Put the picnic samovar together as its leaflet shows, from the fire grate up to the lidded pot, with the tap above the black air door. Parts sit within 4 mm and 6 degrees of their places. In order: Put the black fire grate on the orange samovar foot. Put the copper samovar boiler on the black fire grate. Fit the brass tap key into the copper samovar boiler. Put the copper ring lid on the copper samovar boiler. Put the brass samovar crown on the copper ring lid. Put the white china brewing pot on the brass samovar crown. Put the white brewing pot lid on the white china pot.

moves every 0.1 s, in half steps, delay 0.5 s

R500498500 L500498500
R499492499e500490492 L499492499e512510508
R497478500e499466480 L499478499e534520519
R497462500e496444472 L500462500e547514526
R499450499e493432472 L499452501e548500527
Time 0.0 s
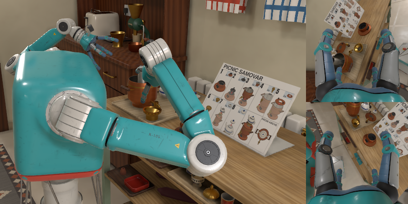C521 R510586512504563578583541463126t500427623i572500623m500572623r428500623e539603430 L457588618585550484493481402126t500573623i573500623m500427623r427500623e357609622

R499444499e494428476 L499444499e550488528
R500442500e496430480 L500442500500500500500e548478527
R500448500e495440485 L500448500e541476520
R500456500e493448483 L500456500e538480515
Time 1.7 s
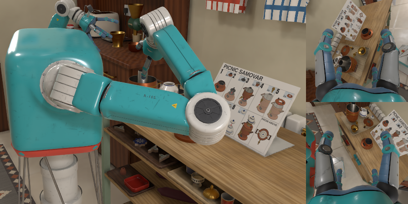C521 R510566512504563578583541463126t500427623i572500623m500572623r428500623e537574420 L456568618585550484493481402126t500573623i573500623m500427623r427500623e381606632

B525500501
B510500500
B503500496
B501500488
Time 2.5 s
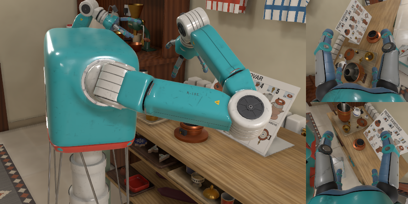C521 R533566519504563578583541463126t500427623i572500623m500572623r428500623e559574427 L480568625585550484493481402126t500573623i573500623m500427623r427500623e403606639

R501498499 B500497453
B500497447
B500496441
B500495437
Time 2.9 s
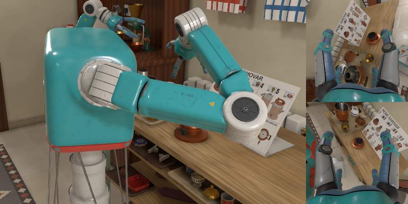C521 R533566515509563577581541458126t500427623i572500623m500572623r428500623e553574420 L487568624584550479487481403126t500573623i573500623m500427623r427500623e412606643

L501498499 B500493433
B499492428
R499498499 B500491423
B501489419
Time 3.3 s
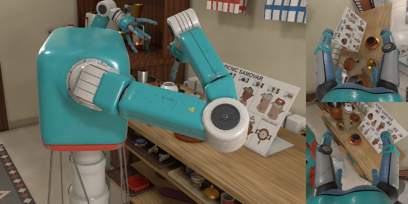C521 R533566506518563576575541449126t500427623i572500623m500572623r428500623e543574410 L500568620581550469476481405126t500573623i573500623m500427623r427500623e426606648

B501488417
B501487417
B501485416
B501482418
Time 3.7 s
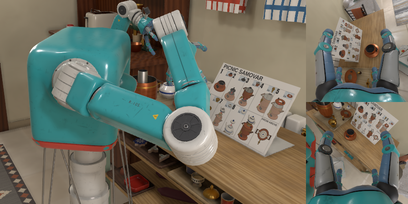C521 R530566490533563570563541434126t500427623i572500623m500572623r428500623e516575393 L521568609572550453456481412126t500573623i573500623m500427623r427500623e460606652

B500481418
B500479419
L500496500 B500477424
B499475424
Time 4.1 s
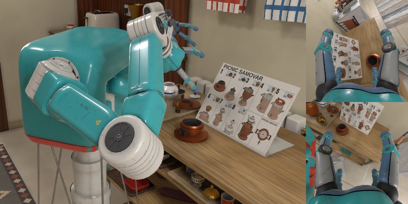C521 R523566473550563560544541420126t500427623i572500623m500572623r428500623e486575382 L544568590559550436436481426126t500573623i573500623m500427623r427500623e496606647

L500498500 B498473425
B498471426
B498469429
B498467433
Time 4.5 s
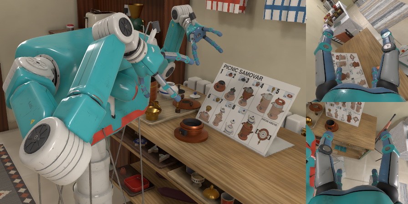C521 R513566458563563545523541412126t500427623i572500623m500572623r428500623e454575379 L563568566541550424419481444126t500573623i573500623m500427623r427500623e530606633

R499498501 B497465437
B497463446
Le492494512 B497461448
B498460448
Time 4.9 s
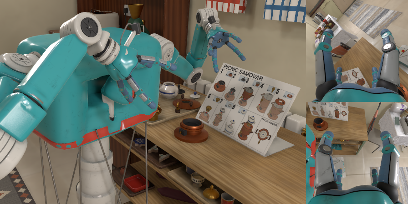C521 R501566446572563530502541409126t500427623i572500623m500572623r428500623e426575384 L574568540522550416408481464126t500573623i573500623m500427623r427500623e558606613

Le491492513 B498458452
B499457456
L497498506e492494512 B500457455
Le494494513 B502455462
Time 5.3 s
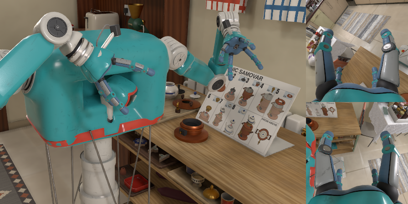C521 R490566439576563516485541410126t500427623i572500623m500572623r428500623e405575391 L579568517506550414403481482126t500573623i573500623m500427623r427500623e575605594

B503455470
Le495494509 B505454480
B505453491
Le492492515 B503453509
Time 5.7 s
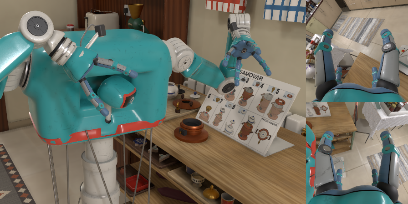C521 R481566437578563506474541412126t500427623i572500623m500572623r428500623e392575399 L580568504496550414402481494126t500573623i573500623m500427623r427500623e583604584

R501498501 L500498503e491490522 B497452525
L499498510e491492519 B487454524
Le497498503 B479457525
B474458535
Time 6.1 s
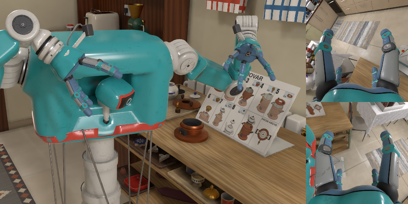C521 R475566435578563499466541415126t500427623i572500623m500572623r428500623e384574405 L579568493488550414402481503126t500573623i573500623m500427623r427500623e588603576

R501498501 Le504508490 B472460541
L500498503 B474461539
Le508508488 B479463531
B486464518
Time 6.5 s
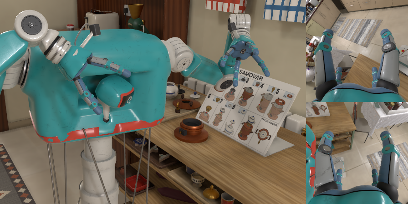C521 R481566442577563509477541412126t500427623i572500623m500572623r428500623e396575401 L577568512499551414402481491126t500573623i573500623m500427623r427500623e572601602

Le509508487 B494464500
L501498496 B500464487
Le509506490 B501464492
B500464506
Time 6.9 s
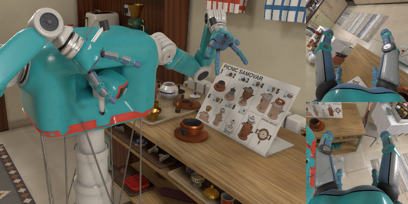C521 R485566458575563522492541409126t500427623i572500623m500572623r428500623e408574403 L568568544513550415405481475126t500573623i573500623m500427623r427500623e550603629

B498464510
B496465509
R497498500 B495465505
B494466501
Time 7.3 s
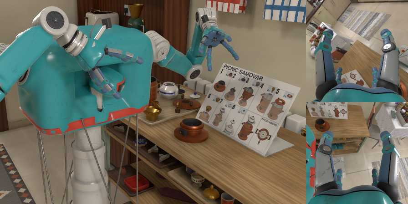C521 R484566461575563522493541409126t500427623i572500623m500572623r428500623e407574405 L566568548514550415405481473126t500573623i573500623m500427623r427500623e551604628

B494466504
B492467503
B491467504
Le504504493 B491468499
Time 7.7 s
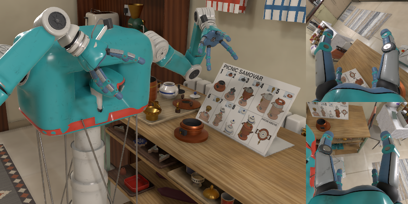C521 R486566463574563526497541409126t500427623i572500623m500572623r428500623e411574404 L564568553517550415407481470126t500573623i573500623m500427623r427500623e546604632

B490469498
B490469503
B489470500
Le507504493 B488471502
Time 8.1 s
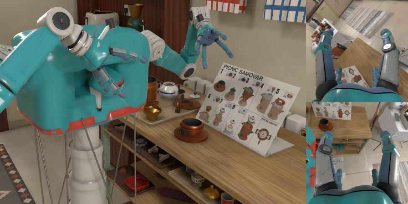C521 R488566467572563529502541409126t500427623i572500623m500572623r428500623e416575404 L561568560522550416408481465126t500573623i573500623m500427623r427500623e538604639

B488472500
B488473499
Le507502495 B488473501
B487474502
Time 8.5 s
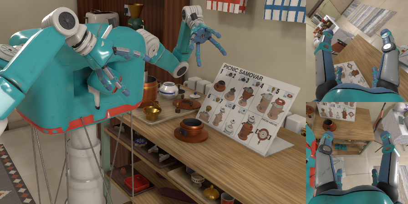C521 R488566471571563532505541409126t500427623i572500623m500572623r428500623e419574405 L557568567525550417410481461126t500573623i573500623m500427623r427500623e531605645

B487475501
B487475499
B488476501
B488477501
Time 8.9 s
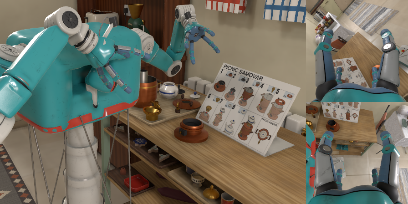C521 R489566475569563536510541409126t500427623i572500623m500572623r428500623e423575406 L553568575530551419412481456126t500573623i573500623m500427623r427500623e524606651

B489477502
B489478501
B490478502
B491478501
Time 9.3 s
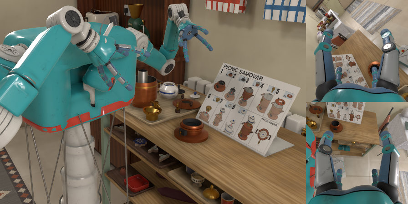C521 R488566480567563540515541410126t500427623i572500623m500572623r428500623e425575407 L547568583533551420414481452126t500573623i573500623m500427623r427500623e516606656

B491479501
Le505504494 B492479502
B493479500
hold
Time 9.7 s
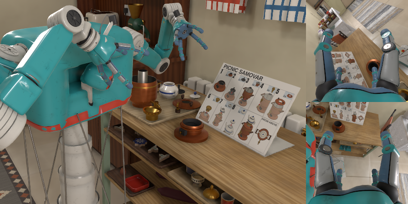C521 R488566482566563541517541410126t500427623i572500623m500572623r428500623e427574408 L544568587535550421416481450126t500573623i573500623m500427623r427500623e511606659

B495479500
hold
hold
B495479502
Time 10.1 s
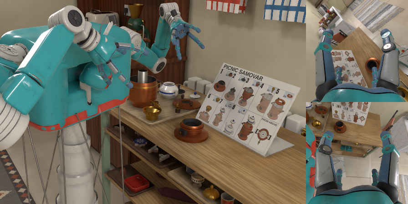C521 R486566485566563542518541411126t500427623i572500623m500572623r428500623e427574409 L541568590537550422416481449126t500573623i573500623m500427623r427500623e509606661

B495479503
B495479504
B494479505
B494479506
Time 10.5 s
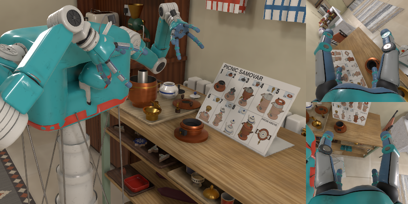C521 R486566485566563542518541411126t500427623i572500623m500572623r428500623e427574410 L541568590536550422416481449126t500573623i573500623m500427623r427500623e509606661

B494480504
B494480505
B493480505
B493480506
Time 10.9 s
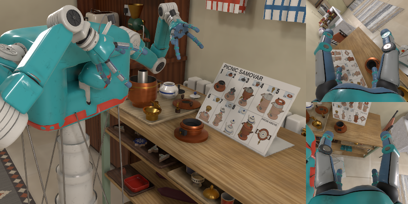C521 R486566485565563542519541411126t500427623i572500623m500572623r428500623e427574410 L541568591537550422417481448126t500573623i573500623m500427623r427500623e507606662

B493481503
B492481504
B492481506
B493482504
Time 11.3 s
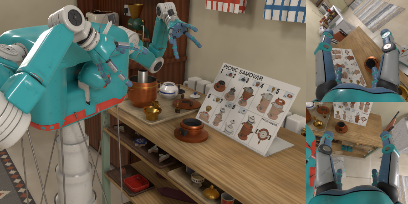C521 R487566486565563544520541411126t500427623i572500623m500572623r428500623e429574410 L539568593538551423417481447126t500573623i573500623m500427623r427500623e503606664

B492482506
B492482509
B492483506
B492483507
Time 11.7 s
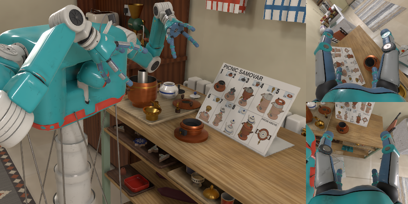C521 R486567488563563545522541412126t500427623i572500623m500572623r428500623e430574411 L537568596540551424419481445126t500573623i573500623m500427623r427500623e500606666

B492483507
R497496506 B492484507
B491484507
B491485508
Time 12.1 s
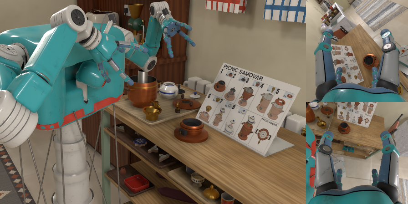C521 R486566490563563546524541412126t500427623i572500623m500572623r428500623e431574412 L534568599542550424420481443126t500573623i573500623m500427623r427500623e495606668

B492485505
B492486506
B492486508
B492486508
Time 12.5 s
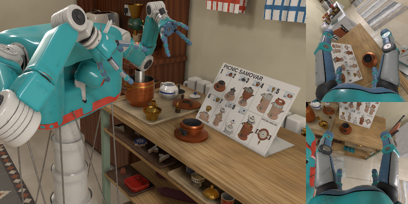C521 R486566493561563548527541413126t500427623i572500623m500572623r428500623e434574413 L530568603544550426421481441126t500573623i573500623m500427623r427500623e490606671

B492487508
L499500507 B492487507
B493488507
B493488507
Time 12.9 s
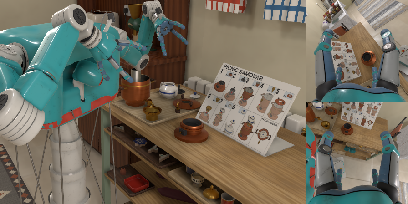C521 R485566495560563550529541413126t500427623i572500623m500572623r428500623e435574414 L527568606546551427423481439126t500573623i573500623m500427623r427500623e485606673

L499500510500500500500 B500500500
L498500511 B502500496
hold
hold
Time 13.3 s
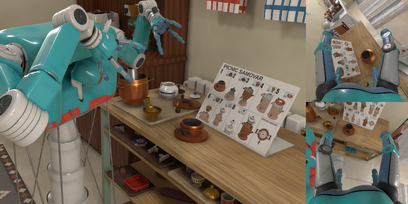C521 R484567497559563551531541414126t500427623i572500623m500572623r428500623e436574415 L524567608548551428424482437126t500573623i573500623m500427623r427500623e480606675

L495498506497500500500
hold
hold
hold
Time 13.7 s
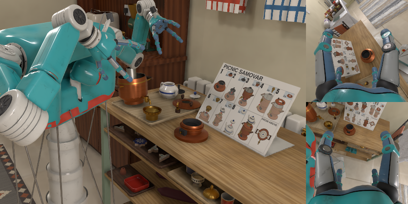C521 R485566497559563551531541414126t500427623i572500623m500572623r428500623e437574414 L524567609548551429424483437126t500573623i573500623m500427623r427500623e482605675

L496500507
hold
L499500507500500500500
hold
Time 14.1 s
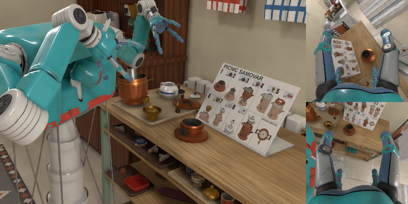C521 R484566497559563551531541414126t500427623i572500623m500572623r428500623e436574414 L524567609548551428424483437126t500573623i573500623m500427623r427500623e481606675

hold
hold
hold
L499496504
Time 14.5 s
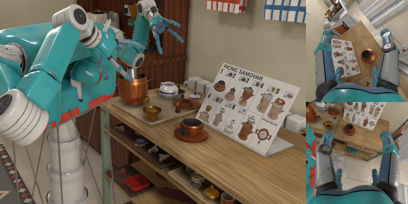C521 R484566497559563551531541414126t500427623i572500623m500572623r428500623e436574415 L523567609548551428424483437126t500573623i573500623m500427623r427500623e481605675

L503490503
L504484501
L503482497
hold
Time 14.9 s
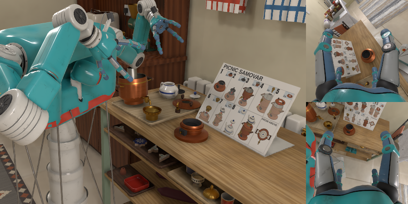C521 R484566497559563551531541414126t500427623i572500623m500572623r428500623e436574415 L523567609548551429424483437126t500573623i573500623m500427623r427500623e481605675

L500496500
hold
hold
L499496499
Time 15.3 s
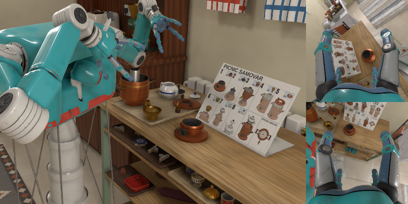C521 R484566498559563551531541414126t500427623i572500623m500572623r428500623e436574415 L524565609548551428424482437126t500573623i573500623m500427623r427500623e483602676

R499488501e494486497 L499486501e516498491
R499470501e490464496 L499470501e531490480
R500456500e488448495 L500458500e534478477
R499450499e490444496 L499452499e534466480
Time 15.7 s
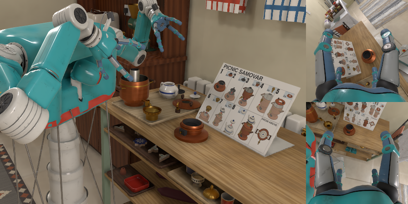C521 R484566498559563551531541414126t500427623i572500623m500572623r428500623e436574415 L524564609548551428424483437126t500573623i573500623m500427623r427500623e483602676

R497452500e491448498 L500450500e532464483
R499458501e491454498 L500458500e524470482
R500474500e491470498 L500474500e517486481
Re494488497 Le512498484
